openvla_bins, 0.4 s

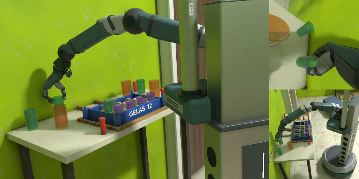R -361 44 1362, 20 81 55, -96 27 -4, 43, tips 15 17 124, 21 76 125, 4 74 125. Base. Camera 411, -8 -97 -22

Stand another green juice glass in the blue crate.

157 77 111 129 131 129 74 128 128 128 128 128 128 128 128 128 128 128 128
